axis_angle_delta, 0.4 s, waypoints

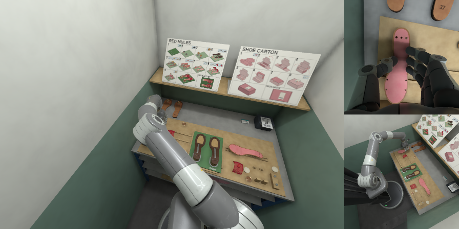R 698 377 864, 20 -2 -98, -4 -100 1, 22, tips 0 -22 174, 30 18 176, 0 22 178, -30 24 177. Base. Camera 19 169 1710, 67 10 -73, 15 -99 0

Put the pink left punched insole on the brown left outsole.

position: -2.7 -4.1 4.1; rotation: 0.01 -0.07 1.00 24.7; gripper: 0.6; thumb: 0.0 0.7 -0.2; index: 0.0 0.0 0.0; middle: 0.0 -0.5 -0.1; ring: 0.0 -0.4 -0.1
base: 0.0 0.0 0.0
